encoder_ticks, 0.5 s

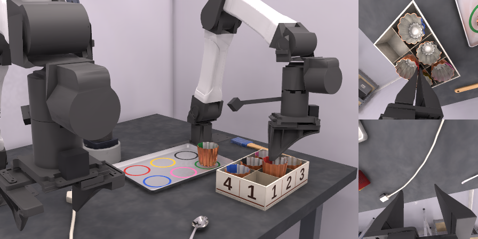R joints 2 26 72 83 91 0, 398 -294 121, -3 -1 -100, -3 100 -1, 75. L joints 6 13 102 59 86 54, 379 215 73, 10 -9 -99, -74 66 -13, 4. Camera 879 -463 386, -74 61 -27, 64 77 0
2065,2349,2869,2993,3081,2047,75,2120,2194,3205,2723,3022,2668,4

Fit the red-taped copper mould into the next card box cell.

2065,2349,2869,2993,3081,2047,75,2149,2188,3072,2837,3031,2701,0
